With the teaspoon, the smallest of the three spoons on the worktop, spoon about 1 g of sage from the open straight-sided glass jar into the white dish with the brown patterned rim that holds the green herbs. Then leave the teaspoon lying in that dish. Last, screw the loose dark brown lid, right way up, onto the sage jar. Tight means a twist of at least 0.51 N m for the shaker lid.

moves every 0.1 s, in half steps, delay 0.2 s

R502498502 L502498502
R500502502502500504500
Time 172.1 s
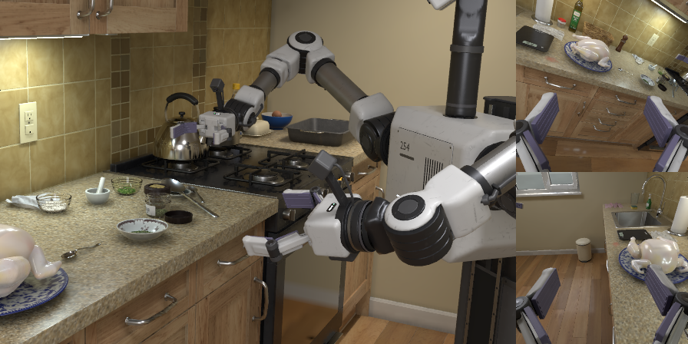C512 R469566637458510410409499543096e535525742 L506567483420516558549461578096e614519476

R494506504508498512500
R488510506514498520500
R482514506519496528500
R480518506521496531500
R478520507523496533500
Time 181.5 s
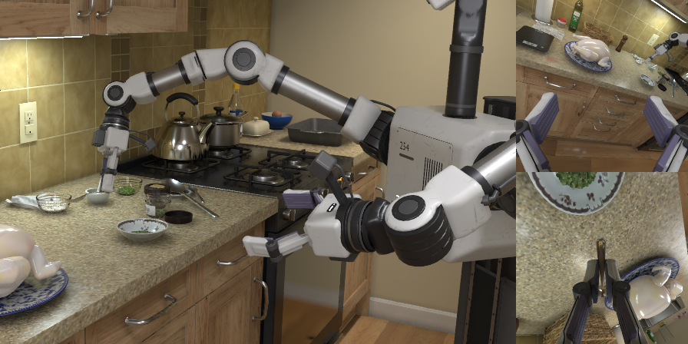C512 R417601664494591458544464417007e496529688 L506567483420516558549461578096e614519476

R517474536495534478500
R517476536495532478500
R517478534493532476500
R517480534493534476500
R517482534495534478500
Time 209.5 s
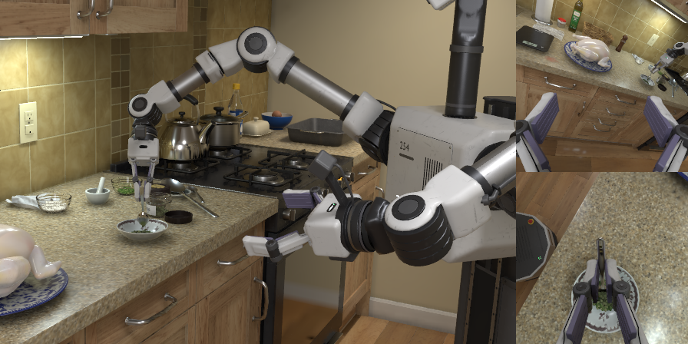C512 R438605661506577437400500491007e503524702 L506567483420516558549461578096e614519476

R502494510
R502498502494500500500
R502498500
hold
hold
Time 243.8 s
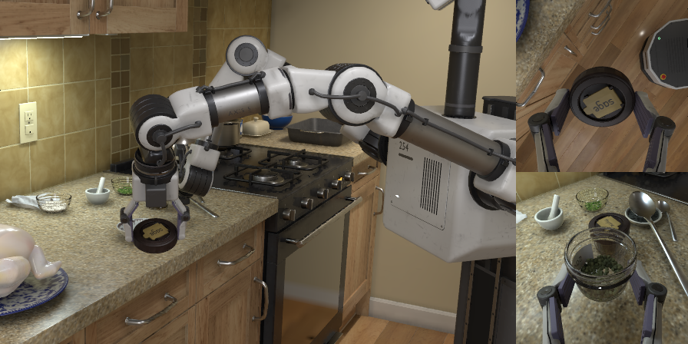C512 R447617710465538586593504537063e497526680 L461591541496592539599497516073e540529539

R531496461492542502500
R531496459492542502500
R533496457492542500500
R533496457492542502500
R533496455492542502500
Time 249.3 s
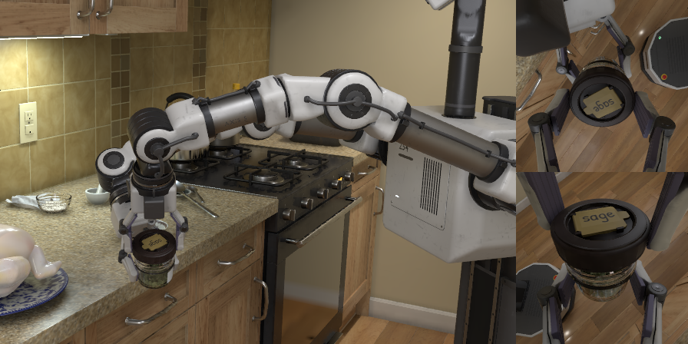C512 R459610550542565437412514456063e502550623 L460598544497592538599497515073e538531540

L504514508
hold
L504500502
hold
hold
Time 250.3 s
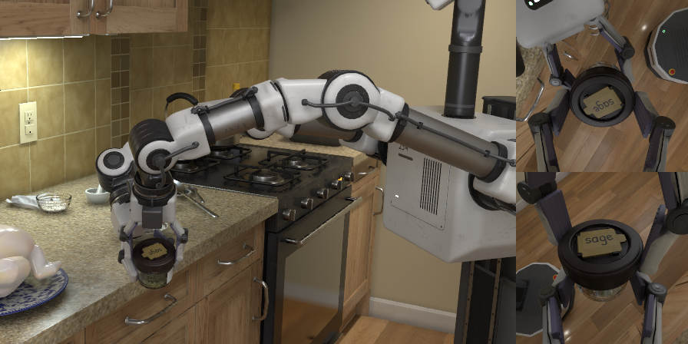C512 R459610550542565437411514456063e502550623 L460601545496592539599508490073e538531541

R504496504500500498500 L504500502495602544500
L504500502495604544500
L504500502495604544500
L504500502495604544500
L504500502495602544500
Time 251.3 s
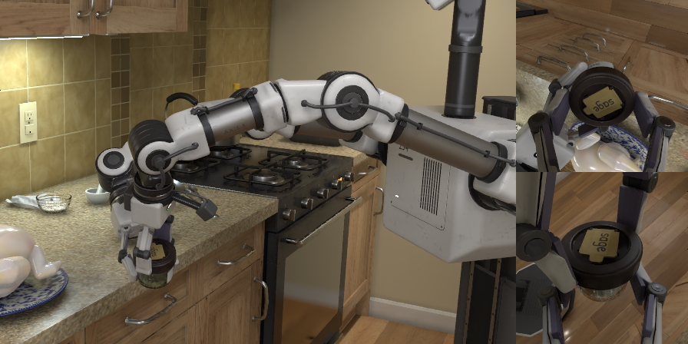C512 R459610550542565437412514455063e502550623 L460601546496592539453533418073e538532541

L504500500495602544500
L504498500495602544500
L504498500493602544500
L504498502493604544500
L504498502493604544500
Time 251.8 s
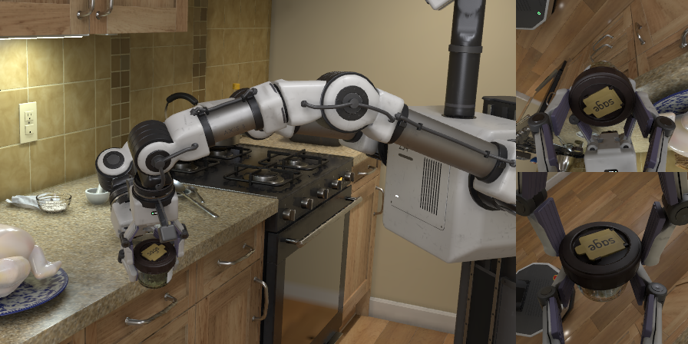C512 R459610550542565437412514455063e502550623 L460602545497592539401502487073e538532541

L504498502495602544500
L504496502495604544500
L504498502495598540500
L504498502497574532500
L504498502498544518500
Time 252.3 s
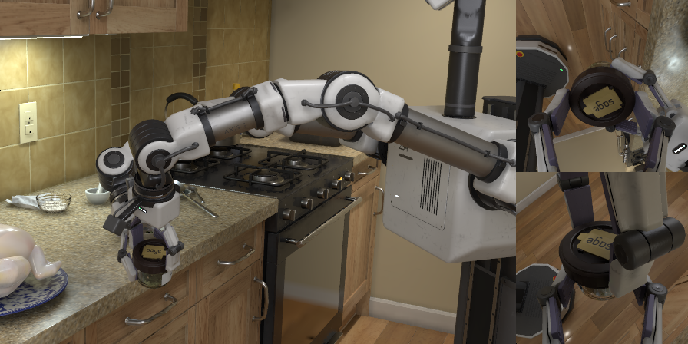C512 R459610551541565436411514457063e502549623 L460601545496592538432470567073e538532542

R508498502 L504498502500518508500
hold
hold
L504498502500504502500
R506496504500494498500
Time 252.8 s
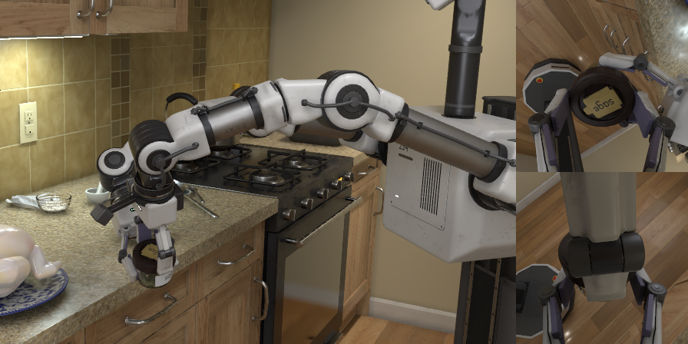C512 R459610550541565436411514457062e502549623 L460602545496592538447465578073e538531542

L504498502500506502500
hold
hold
L504498502500502500519
hold
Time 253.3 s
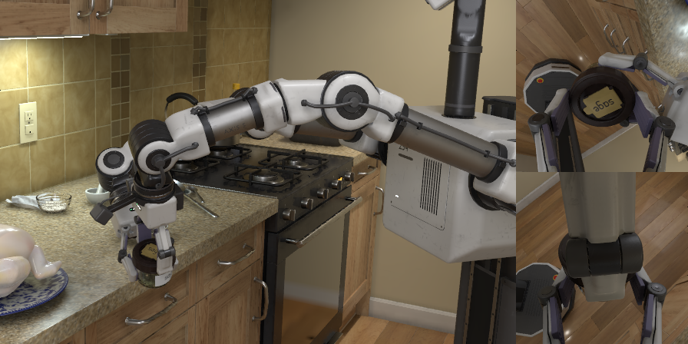C512 R459610550542565437411514456062e502550623 L460601545496592538448465578073e538532542

hold
R504498502498500500500
hold
L504498500500500502500
R506496504500502500500 L506488498
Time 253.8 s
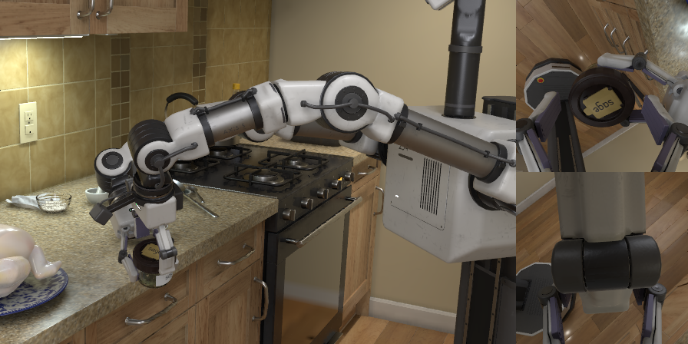C512 R459610550543564437412515455062e502551623 L460601546497592538449465579092e538532541

L506472490
L507454480
R504498502 L509440468
R508500514500496500500 L515442460
R517500536500486500500 L519458452
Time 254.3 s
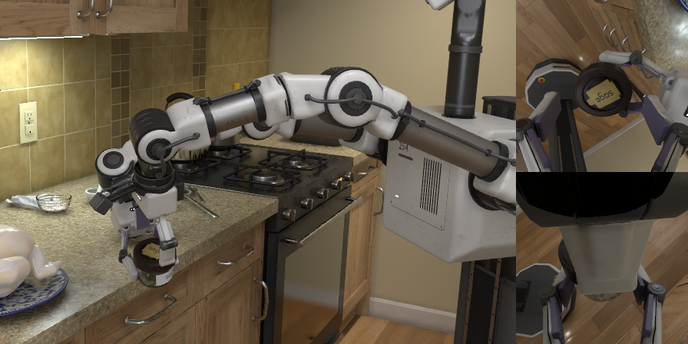C512 R459610551543564437412515455062e502550623 L461594541496592538449465578092e539529539

R526500563500476500500 L523472447
R534502589500466500500 L525480445
R539504605500460500500 L523482451
R539504609502456500500 L519488462
R537504609502456498500 L513492476
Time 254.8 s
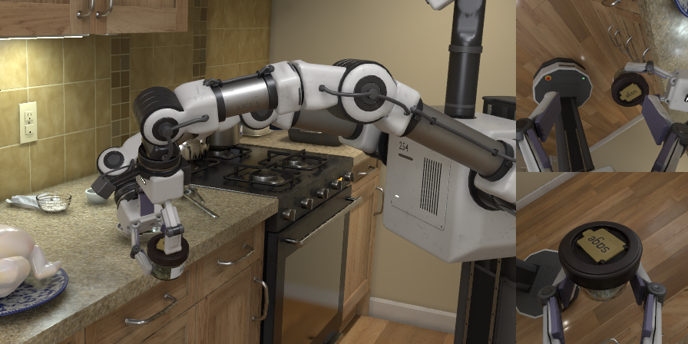C512 R465611567555564446423514438062e501543628 L465586528496592539449465578092e543526531

R535502607502456498500 L508496490
R533502605502456500500
R531502603502454500500
R529502601502456500500
R527502601502456500500
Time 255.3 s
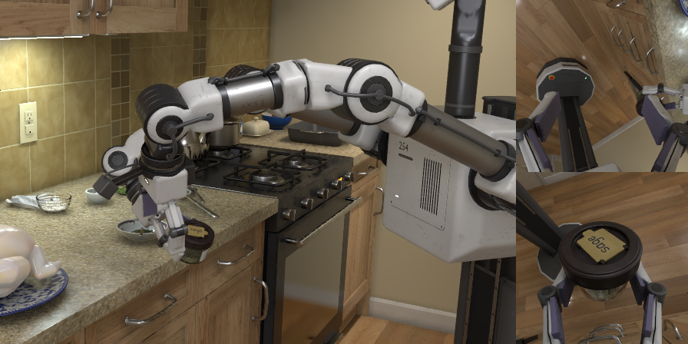C512 R473612592570565470450515414062e499538635 L466585525496592539449465578092e543526529

R522502597500456500500
R518500596500454500500
R516502594502454500500
R512502592502456500500
R508502590502456500500
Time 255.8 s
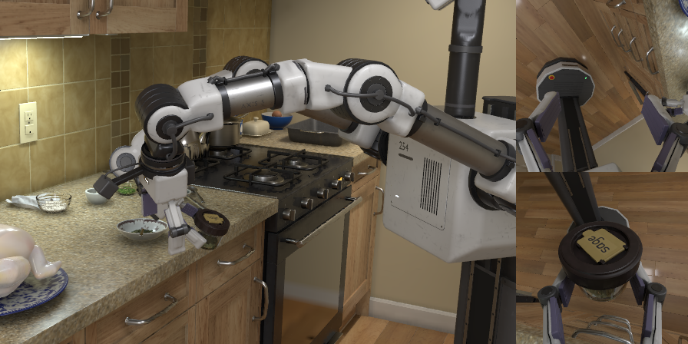C512 R478613616576565498485514402062e499533641 L466585525496592539449465578092e543526529

R506500588502456500500
R504500586502456498500
R500500584502456498500
R496502582500456498500
R492502580500456498500
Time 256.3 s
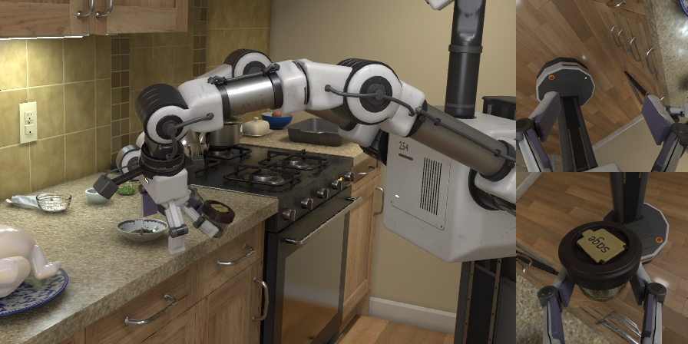C512 R479614638573564525521514403062e499530645 L466585525496592539449465578092e543526529

R490502576502456498500
R488500574504456498500
R486500570504456496500
R482500568504456494500 L506498500
R485500554504466494500
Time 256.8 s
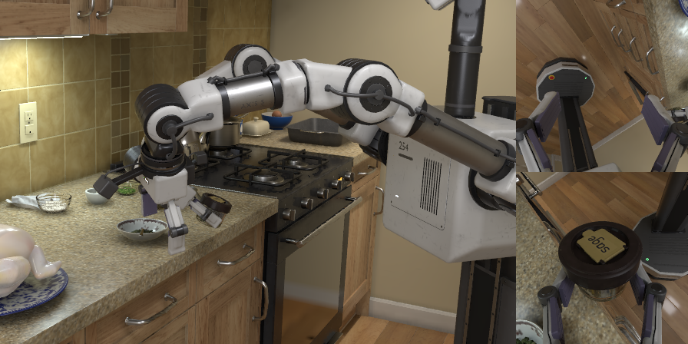C512 R476615657560562550555514417062e499527648 L466585525496592538449465578092e543526529

R493500528502480496500 L504498500
hold
hold
hold
hold
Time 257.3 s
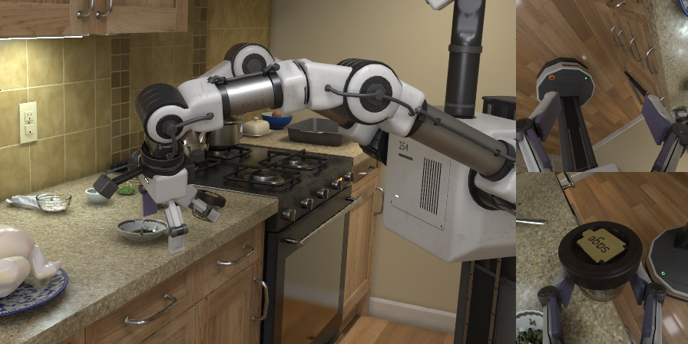C512 R474616664553559560568513428062e499527649 L466585525496592538449465578092e543526529

hold
hold
R502496500
hold
hold
hold
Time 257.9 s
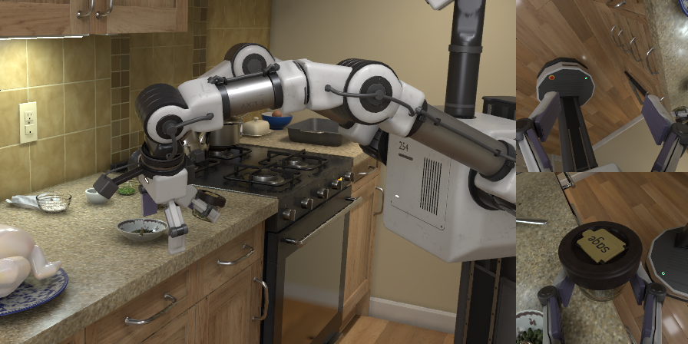C512 R474615664553559560568513428062e499527649 L466585525496592538449465578092e543526529

hold
hold
R493500522502486498500
R481500546504470496500 L506500500
R475500559506460494500
R475500559506458492500
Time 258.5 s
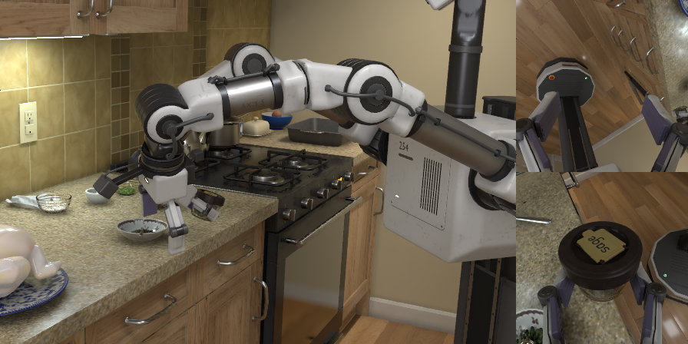C512 R472616668549558565574512434062e498527650 L466585525496592538449465578092e543526529

R475500557508458492500
R471500557508458494500
R471500553508458494500
R471500551508458494500
R471498551508456496500
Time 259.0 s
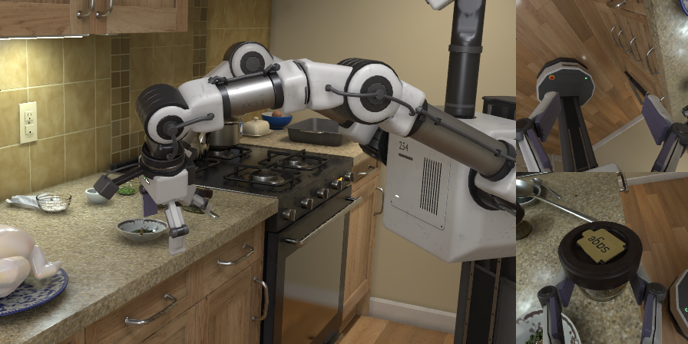C512 R465616682526551582593509464062e498526654 L466585525496592538449465578092e544526529

R469498549508456498500
R471498545508458498500
R473500543508458498500
R473500543508458498500
R473500541508458498500
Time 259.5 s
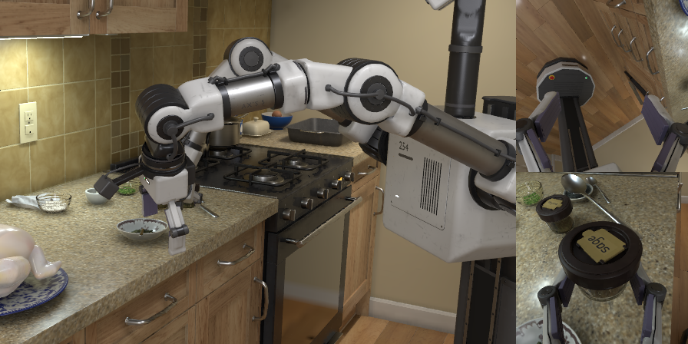C512 R457617694497545589600507500062e498524661 L466585525496592538449465578092e544526529

R475498539508458500500
R475498537508456500500
R477498535508458502500
R477498533508458502500
R477498533508458502500
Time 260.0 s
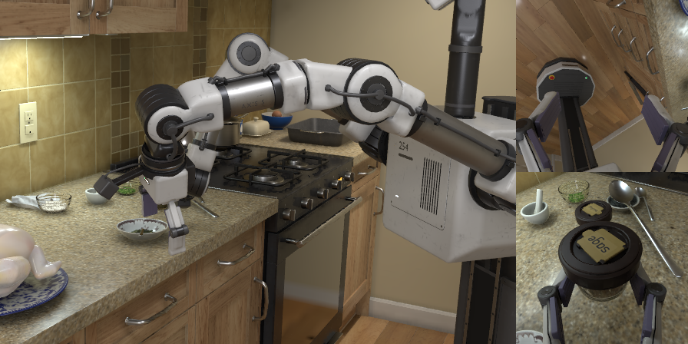C512 R450617704465540585593504536062e497524674 L466585525496592538449465578092e543526529

R477500533506458502500
R477502533506458502500
R479506531508458502500
R483522526506462502500
R487540520504470502500
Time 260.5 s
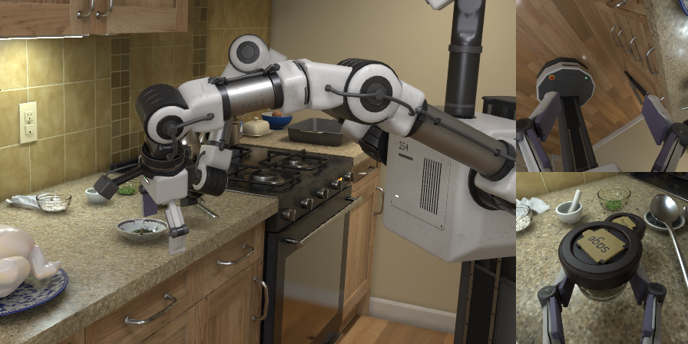C512 R444619713437535570575501567062e500527698 L466585525496592538449465578092e543526529

R492548512504482502500
R498546504
R502532498500498500500
R504520498500500500520
hold
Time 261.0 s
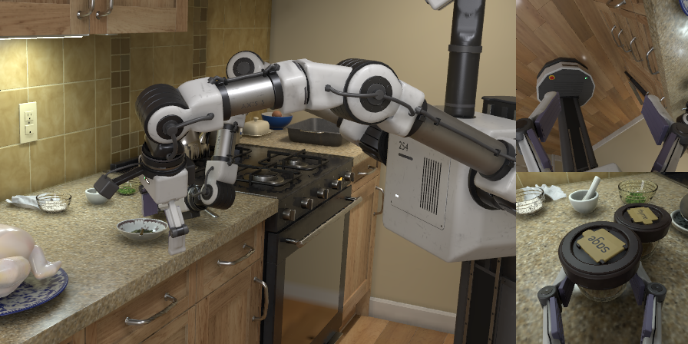C512 R442630716428533561564500577062e498538705 L466586525496592538449465578092e543526529

hold
hold
hold
hold
hold
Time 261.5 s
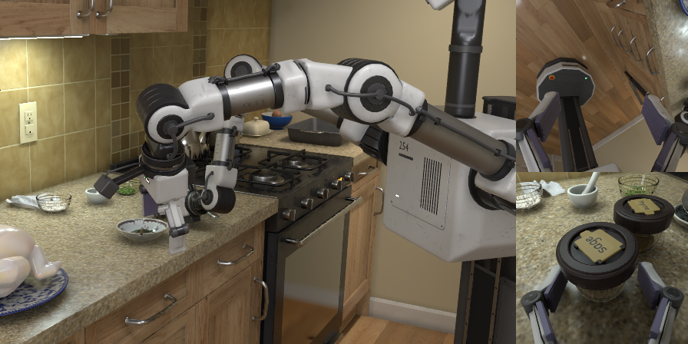C512 R442631716428533561564500576082e497539704 L466585525496592538449465579092e543526529

hold
R502496498 L504500498
hold
hold
R502496498 L506498498
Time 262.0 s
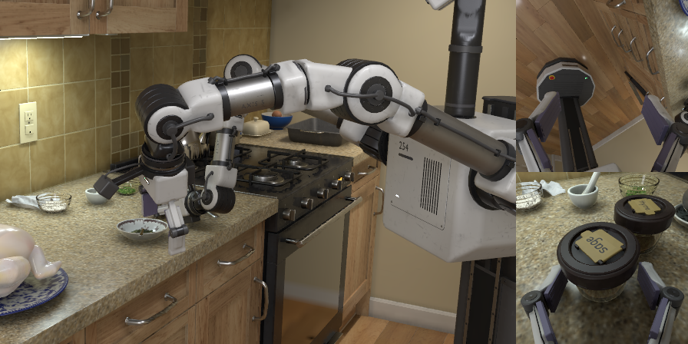C512 R442631715428533561564500577082e497538704 L466586525496592538449465578092e543527529

hold
hold
hold
hold
hold
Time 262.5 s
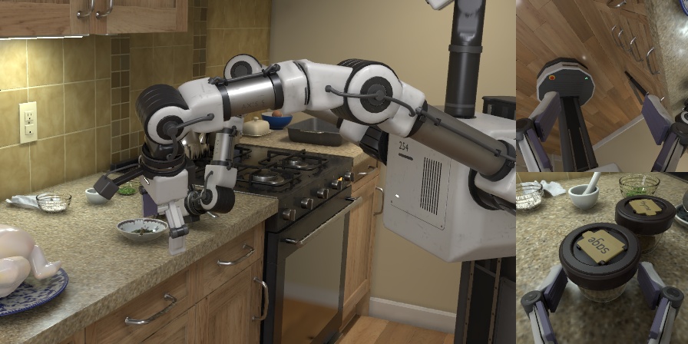C512 R442631715428533561564500576082e497538703 L466585524496592538449465578092e543526529

R516492490
R531482477498498500500
R547468463
R557454457500498498500
R559432455
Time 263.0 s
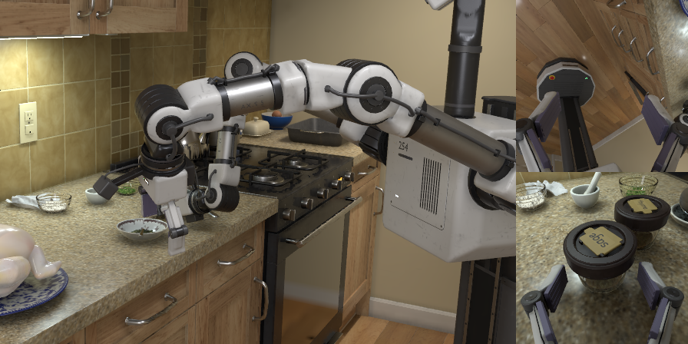C512 R446628711427533560564501577082e498535703 L466585525496592538449465578092e543527529

R553416459
R543418467
R533434475 L504498500500500500500
R520462486
hold
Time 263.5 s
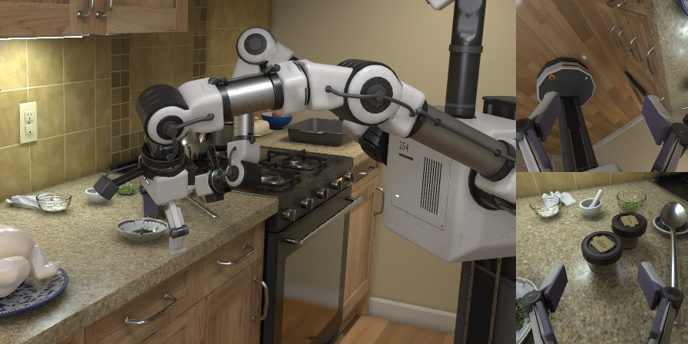C512 R458610702427534559563500578082e505520700 L466585524496592538449465578092e543527529

R502496500
hold
hold
L506498500
hold
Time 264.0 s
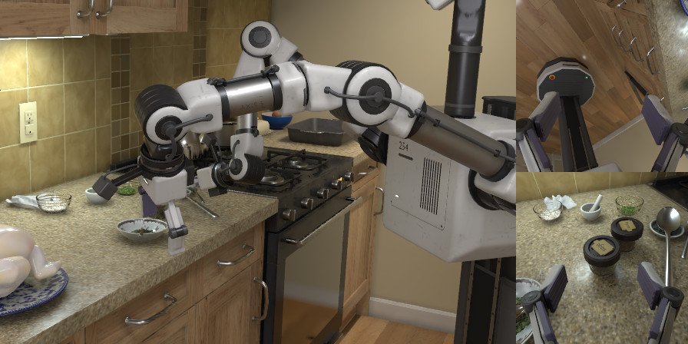C512 R459609701427534560563500577082e506518699 L466585525496592538449465579092e543527529

hold
hold
hold
hold
hold
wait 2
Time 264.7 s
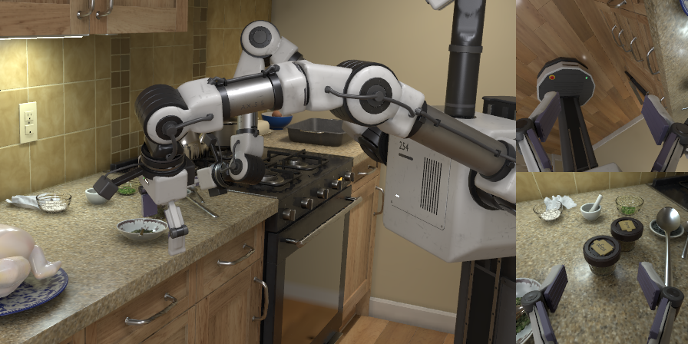C512 R459609701427534560563500577082e506518699 L466585525496592538449465579092e543527529

hold
hold
hold
hold
hold
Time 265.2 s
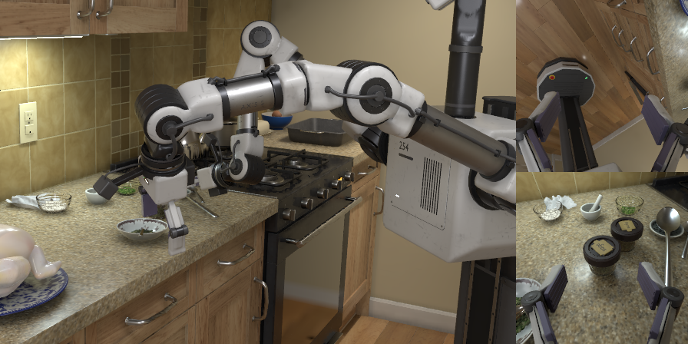C512 R459609701427534560563500577082e506518699 L466585525496592538449465579092e543527529

hold
hold
hold
hold
hold
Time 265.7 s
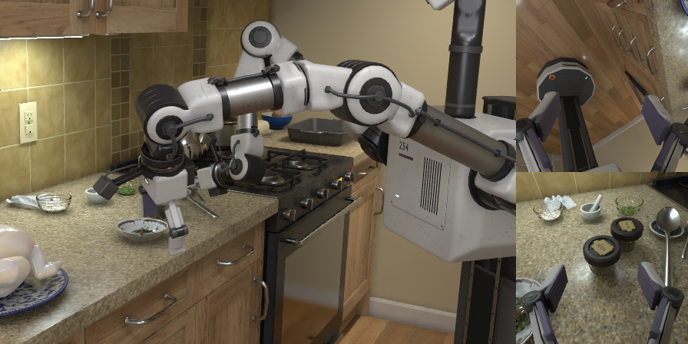C512 R459609701427534560563500577082e506518699 L466585525496592538449465578092e543527529

done
